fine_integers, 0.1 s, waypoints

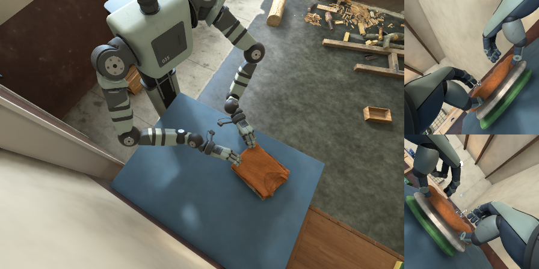R 566 -61 906, 72 24 -65, 61 21 76, 34, tips 12 16 104, 18 63 105, 3 62 105, -10 63 102. L 560 37 907, 73 -23 -64, -61 19 -77, 30, tips 12 -18 104, 20 -61 105, 5 -61 105, -8 -34 55. Base. Camera 645 -289 1748, -30 23 -93, 68 73 -5
56631,-6123,90610,14372,20169,9264,3355,1208,1644,10440,1777,6271,10538,346,6247,10538,-1028,6301,10201,55988,3663,90664,-14597,19835,-9332,3009,1208,-1808,10440,2000,-6069,10529,542,-6086,10507,-842,-3379,5543,0,0,0

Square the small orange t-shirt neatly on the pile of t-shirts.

55566,-6297,90905,14195,19982,9421,3865,1258,1413,10439,1776,6420,10536,346,6475,10538,-1028,6529,10201,54898,3774,90983,-14531,19754,-9481,3631,1307,-1588,10440,2000,-6315,10528,542,-6318,10507,-845,-3357,5469,-32,14,-10
